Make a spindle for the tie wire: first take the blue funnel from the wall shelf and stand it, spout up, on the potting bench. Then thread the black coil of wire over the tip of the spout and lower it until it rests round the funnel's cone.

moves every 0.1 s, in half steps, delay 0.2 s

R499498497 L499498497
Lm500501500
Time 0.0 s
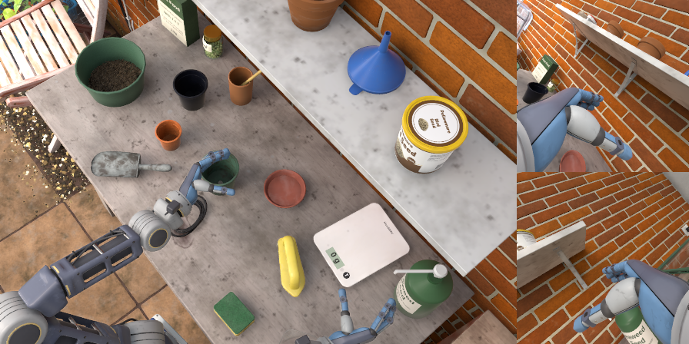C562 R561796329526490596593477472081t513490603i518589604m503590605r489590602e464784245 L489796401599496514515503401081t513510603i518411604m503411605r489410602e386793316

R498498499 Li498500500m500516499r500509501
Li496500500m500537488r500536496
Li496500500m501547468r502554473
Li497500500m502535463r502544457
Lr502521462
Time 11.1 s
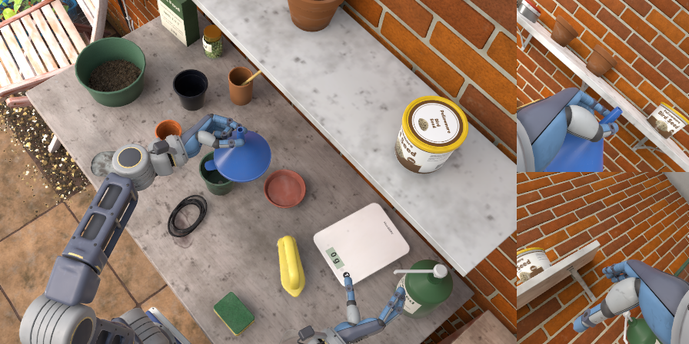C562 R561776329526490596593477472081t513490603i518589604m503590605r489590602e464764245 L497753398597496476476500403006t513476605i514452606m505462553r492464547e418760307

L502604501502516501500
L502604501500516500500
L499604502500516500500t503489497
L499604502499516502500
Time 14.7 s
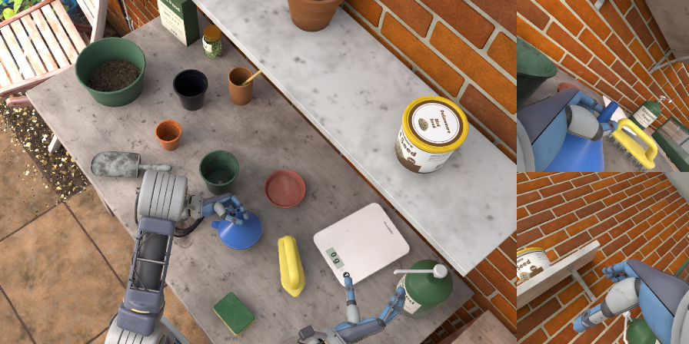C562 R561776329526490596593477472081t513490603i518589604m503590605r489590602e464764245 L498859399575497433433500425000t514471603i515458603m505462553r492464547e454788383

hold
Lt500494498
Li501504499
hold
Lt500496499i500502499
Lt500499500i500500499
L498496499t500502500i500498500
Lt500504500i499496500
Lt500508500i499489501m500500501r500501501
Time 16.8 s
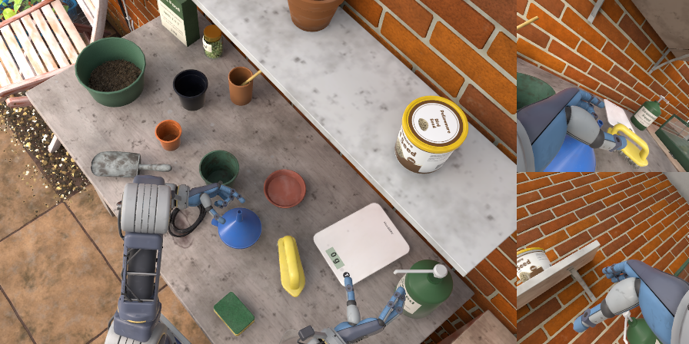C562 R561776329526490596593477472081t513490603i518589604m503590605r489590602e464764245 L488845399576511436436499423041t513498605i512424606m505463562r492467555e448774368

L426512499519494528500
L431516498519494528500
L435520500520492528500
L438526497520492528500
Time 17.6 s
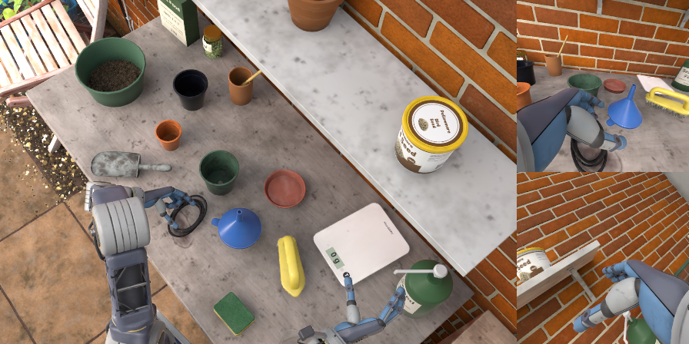C562 R561776329526490596593477472081t513490603i518589604m503590605r489590602e464764245 L457855400567560456446498416041t513498605i512424606m505463562r492467555e438766356

L472532499512496518500
L479528498510496513500
L485520495507496509500
L490512498504498506500
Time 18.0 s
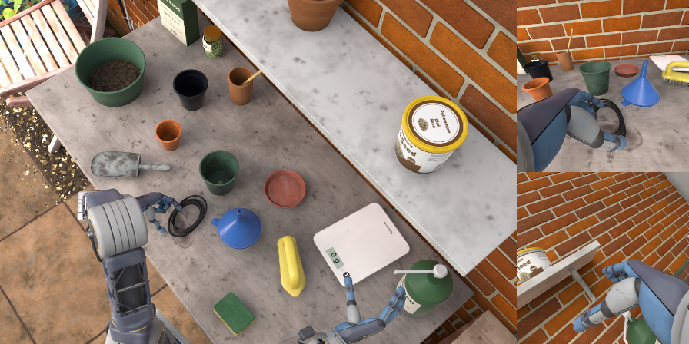C562 R561776329526490596593477472081t513490603i518589604m503590605r489590602e464764245 L449863400557575466450499413041t513498605i512424606m505463562r492467555e437766356

hold
hold
L504510495t500499500
L510522491502500501500t500496500i500503500
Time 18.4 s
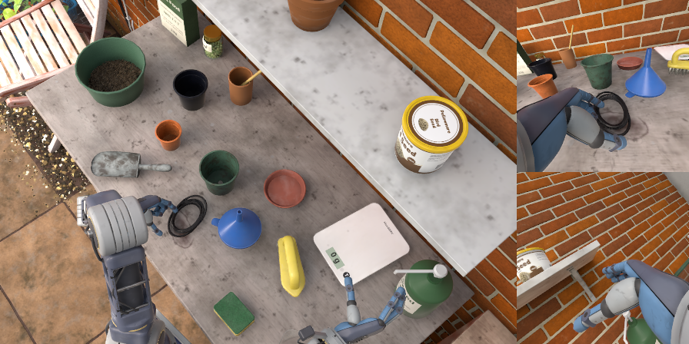C562 R561776329526490596593477472081t513490603i518589604m503590605r489590602e464764245 L446867400554578470452500412041t513498605i512424606m505463562r492467555e437767357

L513530490
L513532490t500496500i500503500
L511530490t500497500i500503500
L508524491t500497500i500503500e511512520
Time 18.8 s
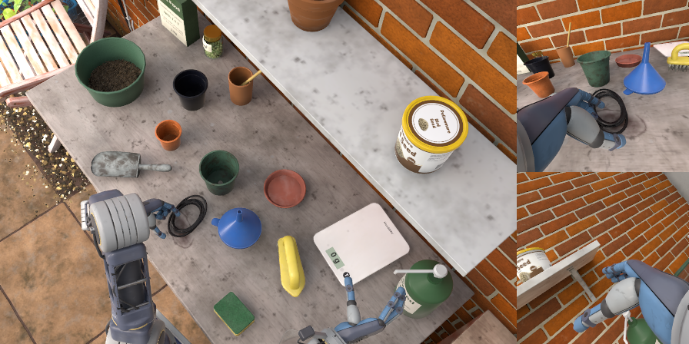C562 R561776329526490596593477472081t513490603i518589604m503590605r489590602e464764245 L448871399554579470452500412038t513495605i512426606m505463562r492467555e438768360

L508518492t500497500i500503500e512512518
L507514494t500497500i500504500
Lt500496500
Lt500496500i500504500
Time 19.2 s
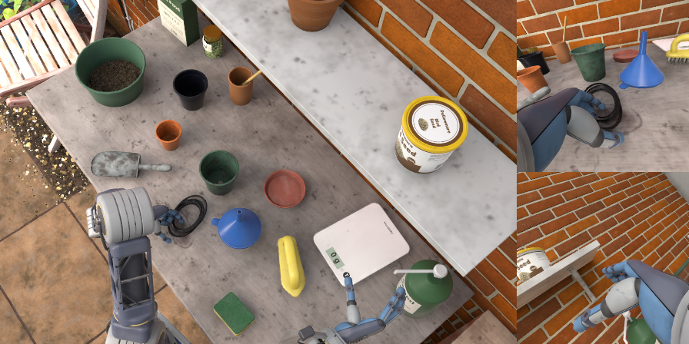C562 R561776329526490596593477472081t513490603i518589604m503590605r489590602e464764245 L451877397554579470452500412033t513491605i512430606m505463562r492467555e440771365

Lt500496500i500505500
Lt500496500i500505500
Lt500496500i500506500
Lt500496500i500507500
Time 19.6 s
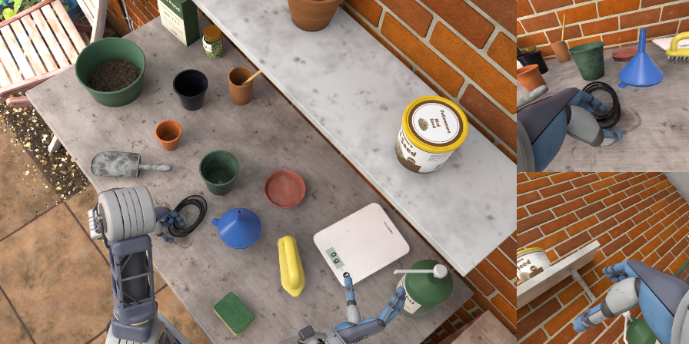C562 R561776329526490596593477472081t513490603i518589604m503590605r489590602e464764245 L451878397554579470452500412026t513487605i512434606m505463562r492467555e440772366

Lt500496500i500507500
Lt500495500i500507500
Lt500495500i501507500
Lt500495500i501507500
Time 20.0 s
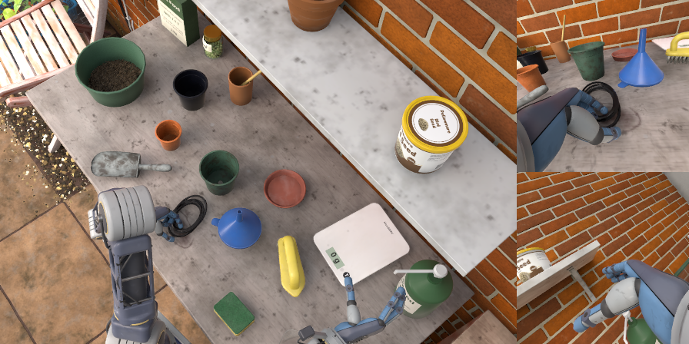C562 R561776329526490596593477472081t513490603i518589604m503590605r489590602e464764245 L451878397554579470452500412018t513483605i512442606m505463562r492467555e440772366

Lt500495500i501507500
Lt500495500i501507500
Lt500494500i501509499
Lt500493499
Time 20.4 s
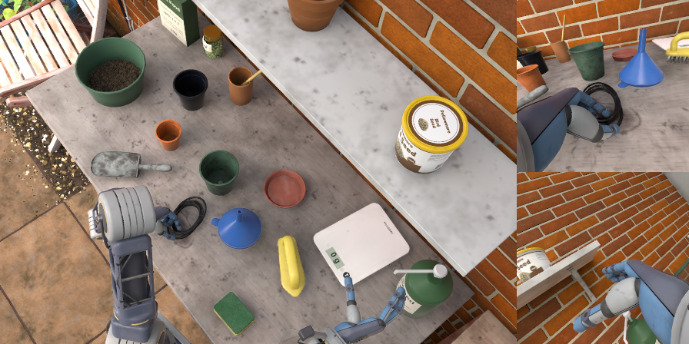C562 R561776329526490596593477472081t513490603i518589604m503590605r489590602e464764245 L451878397554579470452500412010t513478605i513448606m505463562r492467555e440772366

Lt500490497i501513496
Lt501476492i504526489m500500498r500499498
L499498497t503466485i507536481m500500497r500500497
L500484496499502502500t504463483i508537478
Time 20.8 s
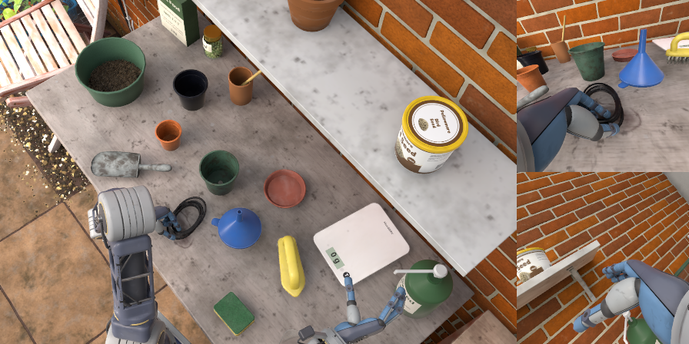C562 R561776329526490596593477472081t513490603i518589604m503590605r489590602e464764245 L451878397554579470452500412008t513477605i513451607m505463562r492467555e440772365

L500466496499506502500m500500497r500500498
L499444493500510500500r500500498
L499428493501512498500t505463482m500500497r500500498
L501414492500512500500r500500498
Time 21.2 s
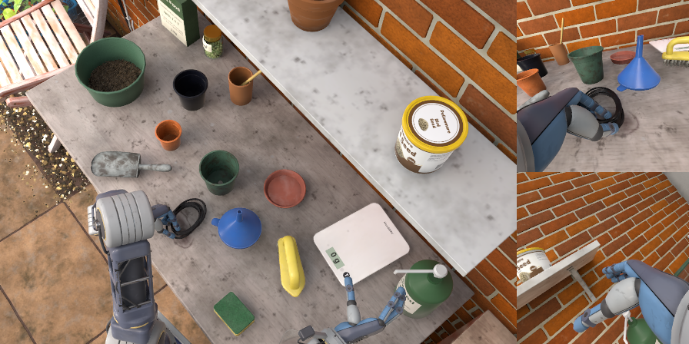C562 R561776329526490596593477472081t513490603i518589604m503590605r489590602e464764245 L451873397552579468449499414005t512476605i514454606m505463558r492466552e440769362

L501404492500514500500i508536478m500500497r500500498
L502402490500516500500r500499498
L508404491500516500500m500500498r500499498
L526410491501518498500m500499498
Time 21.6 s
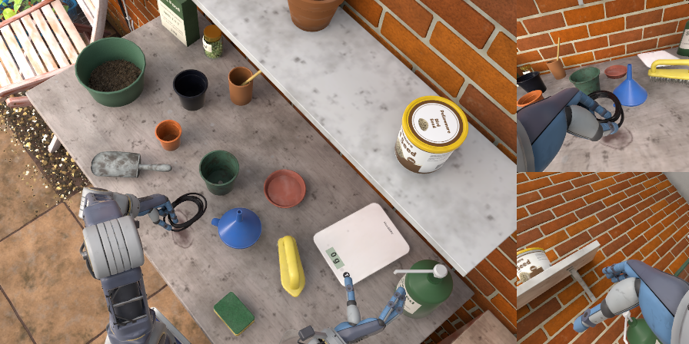C562 R561776329526490596593477472081t513490603i518589604m503590605r489590602e464764245 L451854395549579463440500420004t513475605i513453606m505463555r492466549e437762344

L546420494501520498500r500499499
L569444497500520500500r500499499
L585468500498518499500
L584486502499516497500r500499499
